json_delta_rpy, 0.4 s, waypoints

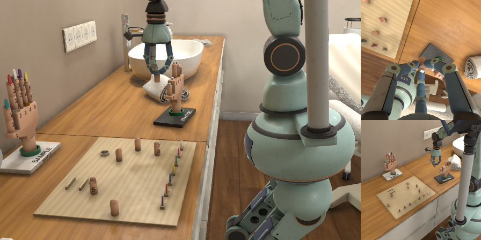R 366 -25 212, 2 1 -100, -10 -99 -1, 12, tips 0 -12 146, 14 8 146, -12 8 146. Base. Camera 150 1108 482, 12 -93 -36, -99 -12 -1

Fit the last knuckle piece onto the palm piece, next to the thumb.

{"arm": {"position": {"x": -30.4, "y": -69.9, "z": 37.2}, "rotation": {"roll": -0.3, "pitch": 0.4, "yaw": -5.1}, "grip": 0.13, "thumb": {"thumb_x": 0.0, "thumb_y": 24.7, "thumb_z": -15.8}, "index": {"index_x": -30.9, "index_y": -18.0, "index_z": -24.9}, "middle": {"middle_x": 28.9, "middle_y": -16.9, "middle_z": -22.9}}}
